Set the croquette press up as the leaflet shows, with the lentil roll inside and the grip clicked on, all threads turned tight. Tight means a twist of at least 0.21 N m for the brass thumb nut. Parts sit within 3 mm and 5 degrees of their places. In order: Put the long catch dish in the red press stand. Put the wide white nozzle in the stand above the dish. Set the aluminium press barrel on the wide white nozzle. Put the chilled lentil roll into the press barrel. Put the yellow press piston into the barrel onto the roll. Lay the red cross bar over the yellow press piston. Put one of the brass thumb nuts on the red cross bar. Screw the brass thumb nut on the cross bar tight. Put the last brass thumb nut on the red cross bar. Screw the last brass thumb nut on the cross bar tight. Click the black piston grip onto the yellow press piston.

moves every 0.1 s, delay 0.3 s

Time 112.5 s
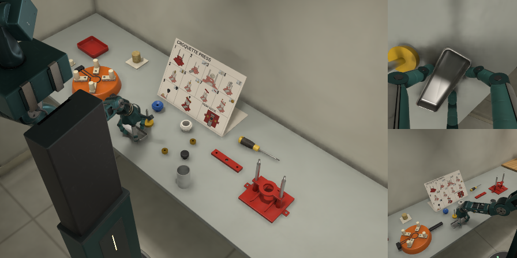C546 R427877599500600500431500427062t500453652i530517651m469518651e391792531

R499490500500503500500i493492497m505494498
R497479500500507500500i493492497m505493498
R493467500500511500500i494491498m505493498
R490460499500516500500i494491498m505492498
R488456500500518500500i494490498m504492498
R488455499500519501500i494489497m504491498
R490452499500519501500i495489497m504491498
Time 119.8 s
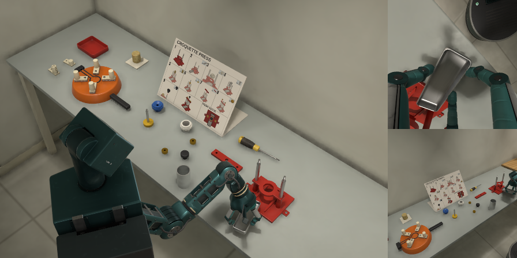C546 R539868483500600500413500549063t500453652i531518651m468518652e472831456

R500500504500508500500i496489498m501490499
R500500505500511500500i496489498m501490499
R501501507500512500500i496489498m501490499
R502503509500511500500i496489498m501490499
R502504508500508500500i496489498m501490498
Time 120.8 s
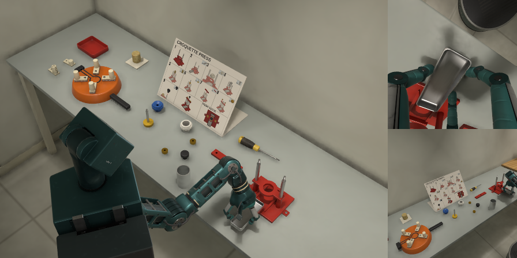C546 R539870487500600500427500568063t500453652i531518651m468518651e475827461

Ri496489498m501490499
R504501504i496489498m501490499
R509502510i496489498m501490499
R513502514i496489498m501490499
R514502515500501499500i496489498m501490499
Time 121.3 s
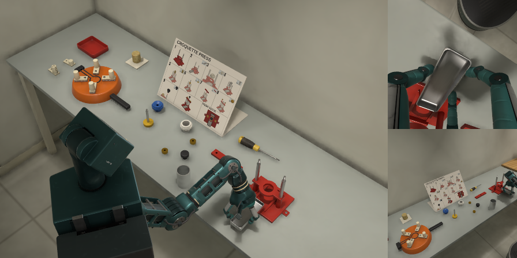C546 R539870488500600500428500569063t500453652i531518651m468518651e476827461

R515503516i496489498m501490499
R515504516i496489498m501490499
R512505513i496489498m501490498
R508506509501500500500t500514497i496491498m501492498
R504504505t500506499i499496499m500496499
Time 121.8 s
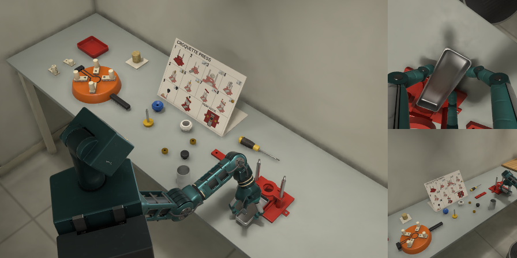C546 R546872495500600499428500570063t500453652i531518651m468518652e481819466

Rt500499500i501500500m499500501
Rm499501501
Rt500499500i502501500m498501501
Rt500499500i502501500m497502500
Rt500497500i505503500m494504500
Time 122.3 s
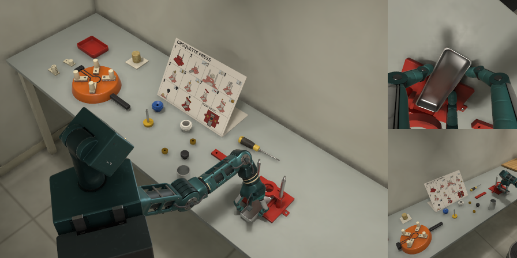C546 R550874499500600500428500570064t500451652i531518651m468518651e486812470

Rt500490500i514508501m483510501
Ri514508501m481511501
Rt500496500m482511500
Rt500502500m487507499
Rt500504500i502501500m499500500
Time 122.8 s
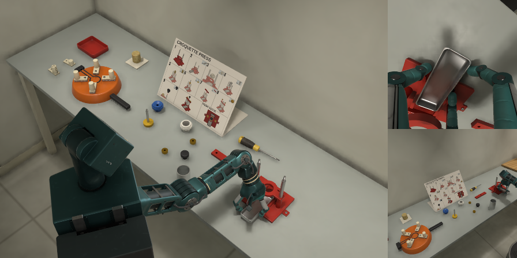C546 R550874499500600501428500570077t500445652i537522652m463522651e485813470

Rm505497501
Rt500502500m507496501
hold
R495500494
R487500486
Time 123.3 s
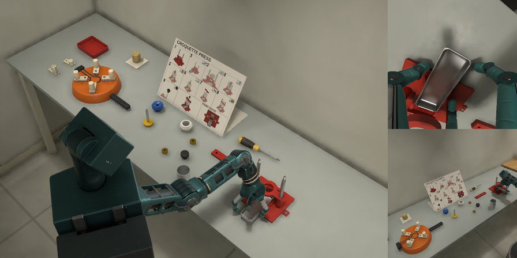C546 R549874499500600500428500570099t500443652i547527653m446531652e485813470

R480500479
R476499477499499500500
R473499485
R471500496
R478501509
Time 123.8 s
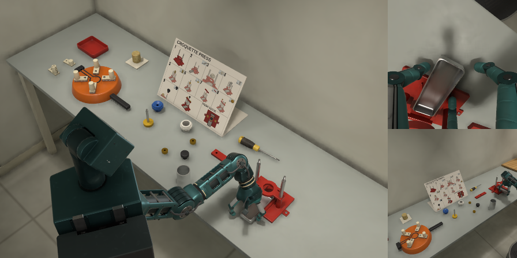C546 R545874494500600500428500570094t500444652i547527653m452528653e480821465

R488501518
R500500520
R508500517
R512499514
R513499513501500500500
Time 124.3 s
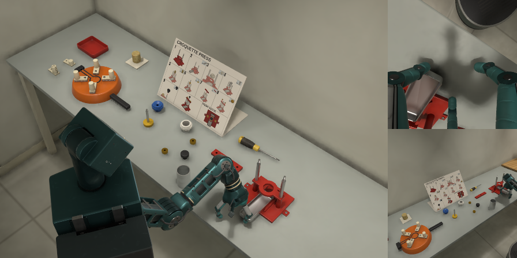C546 R533874493500600500428501569094t500444652i547527653m452528653e472828463

R511500512
R508500509
R505500505
hold
hold
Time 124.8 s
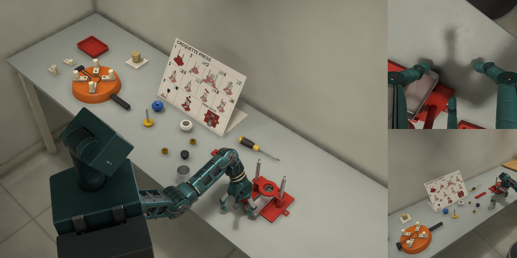C546 R538874502500600500428500569094t500444652i547527653m452528653e477820469

hold
R494492498500498500500
R487484499500495500500t500501500i498499500m502499500
R481481513500489500500t500507500i493496500m507496500
R479482528500484500500t500512500i490494500m510494500
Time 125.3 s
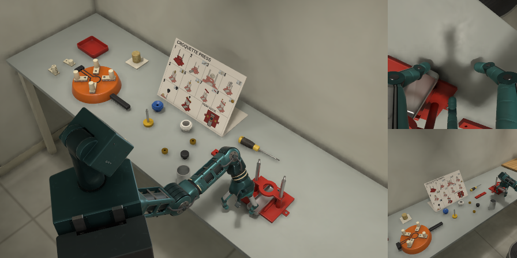C546 R540874503500600500428500569094t500445652i547527653m452528653e479819470

R482482536499482500500t500507500i495497500m505497500
R486483534499483500500t500504500i494497499m506497499
R491487525500487501500t500502500i498499500m502499500
R495491514501492500500t500503500i497498500m503498500
R498495506501496500500t500508498i491495498m509495498
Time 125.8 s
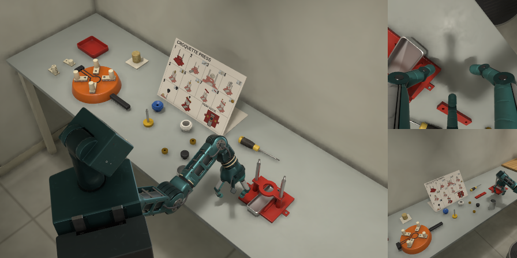C546 R530864514500600499413501550075t500454652i540523653m460523653e473821473

Rt500501500i498499500m502499500
Rt500499501i502501501m499501501
Rm496502501
B500500500
B506500502
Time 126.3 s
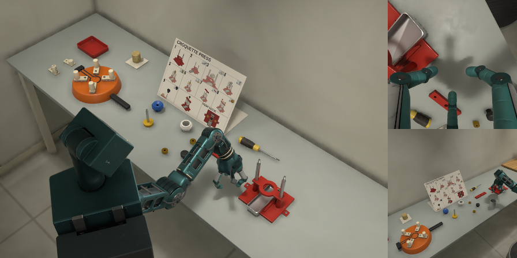C546 R528861520500600500408500540062t500459652i533519652m466520652e472819477

B517500504
B530500504
B541500500
B551499502
B558499505
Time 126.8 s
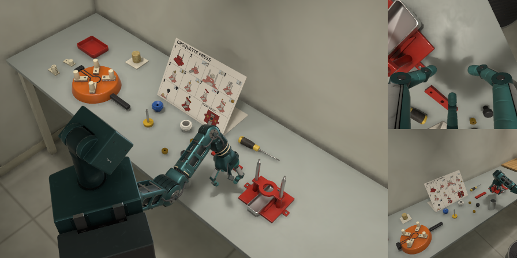C546 R524860525500600501407499538068t500457653i537521653m463521653e470819480

B563499509
B565499511
B565499512
B562499513
B557499513
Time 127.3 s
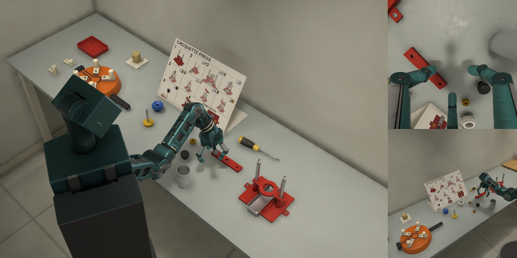C546 R510861557500600500406500534068t500457653i537521653m463521653e458819507

B549499512
B539499511
B527498508
B515498505
hold
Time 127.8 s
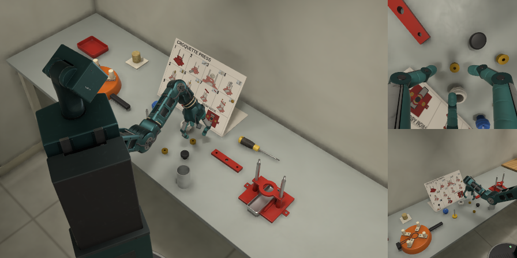C546 R494861590500600500405500530068t500457653i537521653m463521653e444819538

hold
hold
hold
hold
R499500506500497500500 B500500500
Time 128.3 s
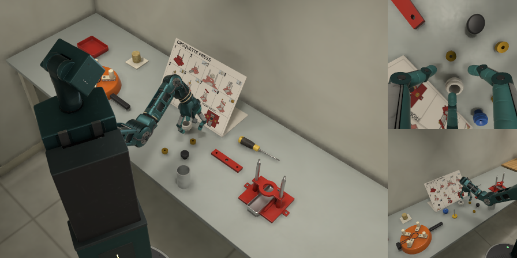C546 R491861595500600500404500529068t500457653i537521653m463521653e440819546

R498499511500493500500
R497499515500489500500
R496500517500486500500
R495503516500485500500
R494504515500484500500
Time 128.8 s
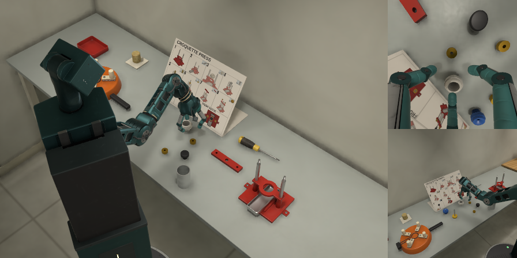C546 R490861598500600500403500522068t500457653i537521653m463521653e440818547

R493503514501485500500
R493502514501487500500
R494501512500490500500
R496500510500494499500
R498500506501497500500
